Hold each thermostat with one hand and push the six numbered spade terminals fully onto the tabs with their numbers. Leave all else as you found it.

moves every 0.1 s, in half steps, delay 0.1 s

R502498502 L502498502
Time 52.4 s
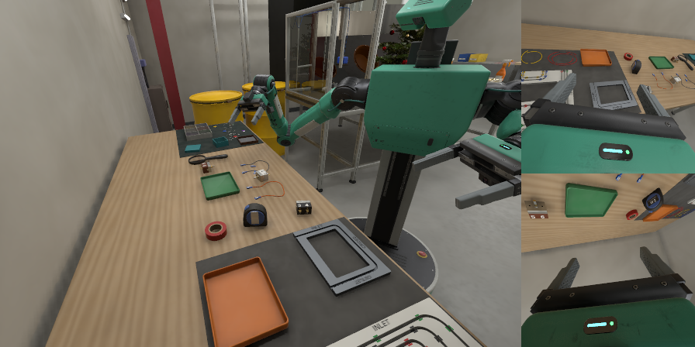C529 R480566470457554428579484441110e533610556 L578559341408538499497496600110e685611356

R504498499
R507496493498498500500
R513494483496492499500e496496501
R519492472493488495500e493492503 L504498499
R527488460489484494500e491488504
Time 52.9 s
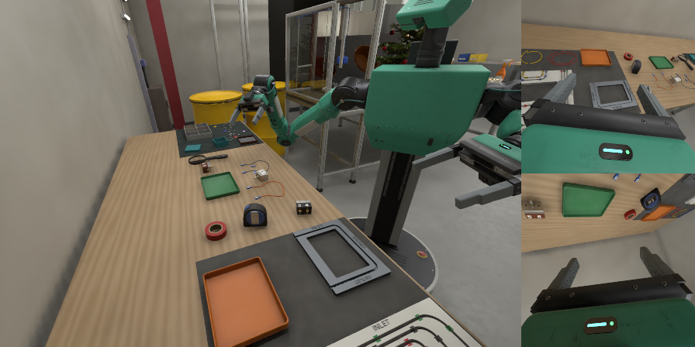C529 R481566468459554426580483443110e533610556 L578559341408539498497496600110e685610356

R535484451484480493500e490488502
R544482443482474489500e488484502
R551478437479472486500e484482503
R559474434476470482500e482480503
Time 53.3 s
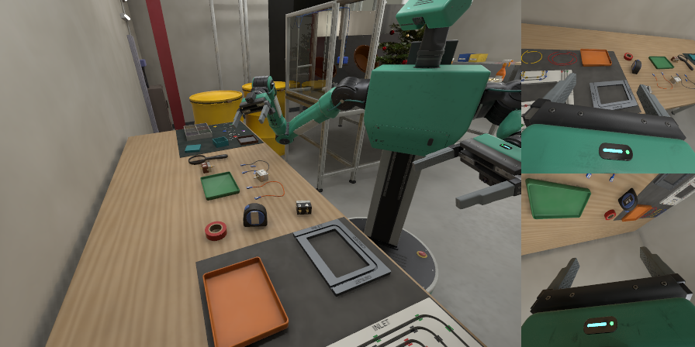C529 R487563458474548416586472457110e530607557 L578559341408539498497496600110e685610356

R565470433473468477500e482478503
R571464434472468469500e482476503
R572460439471468463500e480474502
R569456444469470457500e478470502
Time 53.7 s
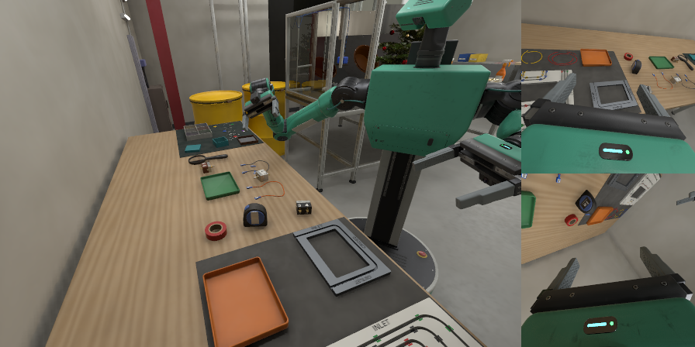C529 R500558443500534406586452483110e527602558 L578559341408539498497496600110e685610356

R561452446468474449500e478470504
R548448452468480441500e480470502
R535448457471484434500e480470502
R519448462476488427500e478468500
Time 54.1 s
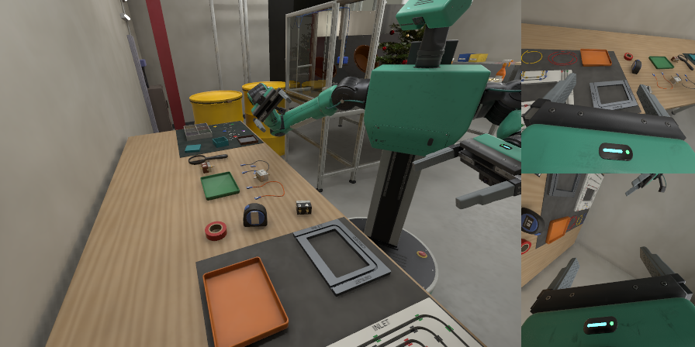C529 R512548432525507404564424511110e522596558 L578559341408539498497496600110e685610356

R504450467479494421500e482470499
R488456472484500414500e486476501
R475466476489502409500e488478500
R459478477492506406500e487482498
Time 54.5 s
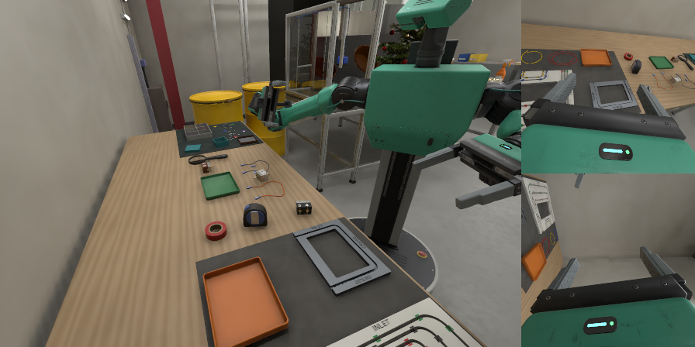C529 R512539424525477406512404526110e518589559 L578559341408539498497496600110e685610356

R443492476496512403500e487484496
R429504479499518400500
R424514486502524406500
R426524494504528414500
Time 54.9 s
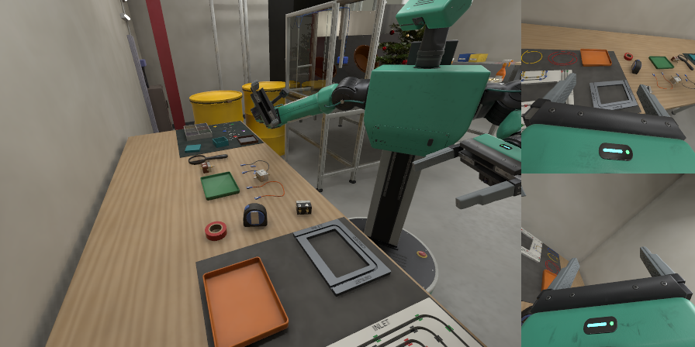C529 R500537419496466406449420531110e516586558 L578559341408539498497496600110e685611356

R431534501507530417500
R440546507507530419500e488490490
R452558513510530425500e490494488
R463572517513528428500e491498487
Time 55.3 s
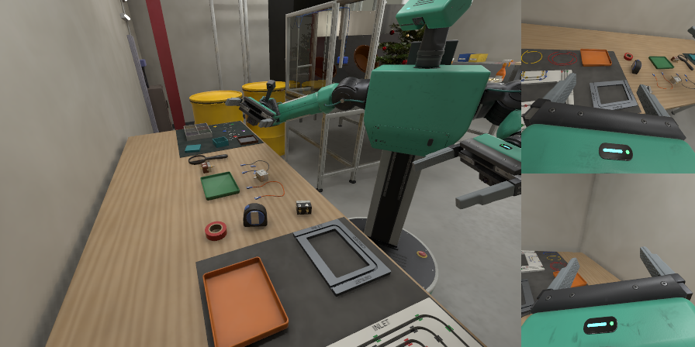C529 R485545419460484410419460543110e514583557 L578559341408539498497496600110e685610356

R476576523516528432500
R489580527518528435500
R500580533519528441500e488488490
R509578537520526447500e492494489
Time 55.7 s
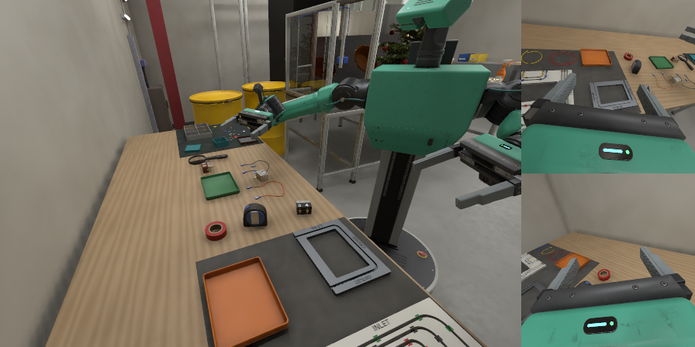C529 R479561424442518420419497558110e512582555 L578559341408539498497496600110e685610356

R515572538522524453500e490490492
R522566541522522457500e490484492
R526560542523522461500e489484494
R528550541522520467500e490488492
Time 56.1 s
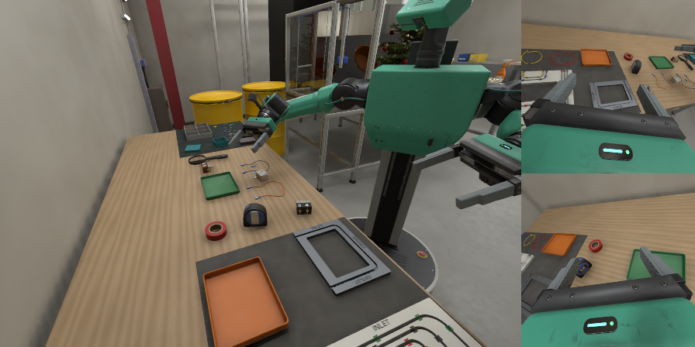C529 R482578432441550437433514573110e511581554 L578559341408539498497496600110e685610356

R528542539521516474500e492490491
R525534536518514478500
R522526532515512481500
R519520527513510485500
